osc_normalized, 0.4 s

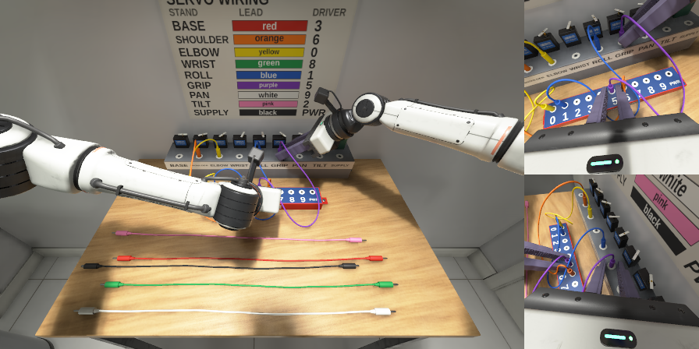R 641 -61 895, 33 63 -71, 88 -47 0, 26. L 534 10 848, 70 -12 -70, -17 -99 0, 19. Base. Head 0 46. Camera 151 0 1304, 70 0 -72, 0 -100 0

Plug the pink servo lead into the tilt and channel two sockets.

[-0.006, -0.005, 0.006, 0.000, 0.000, 0.000, 0.60, 0.000, 0.001, 0.006, 0.000, 0.000, 0.000, 0.60, 0.000, 0.000, 0.000, 0.000, 0.000]
